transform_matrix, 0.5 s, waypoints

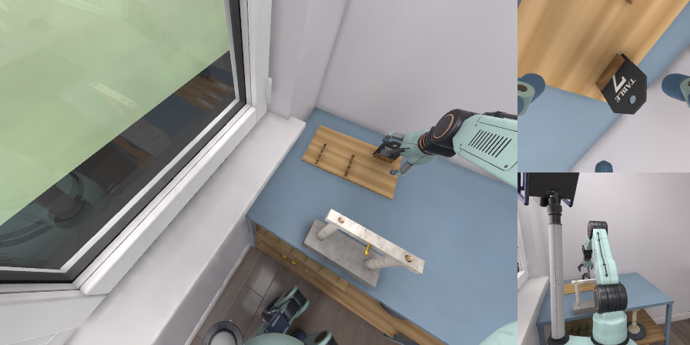R 598 283 153, 43 20 -88, 76 44 47, 106, tips 0 -61 147, 53 30 147, -53 31 147. Base. Head 54 60. Camera 17 264 656, 29 40 -87, 81 -59 0
matrix: -0.484 0.763 0.428 0.598 0.874 0.442 0.200 0.283 -0.037 0.471 -0.881 0.153; gripper: 0.106; thumb: 0.000 -0.061 0.147; index: 0.053 0.030 0.147; middle: -0.053 0.031 0.147
base: 0.000 0.000 0.000
head: 0.943 1.050

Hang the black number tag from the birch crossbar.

matrix: -0.425 0.789 0.444 0.665 0.905 0.370 0.210 0.311 0.001 0.491 -0.871 0.062; gripper: 0.107; thumb: 0.000 -0.061 0.146; index: 0.053 0.031 0.147; middle: -0.054 0.031 0.146
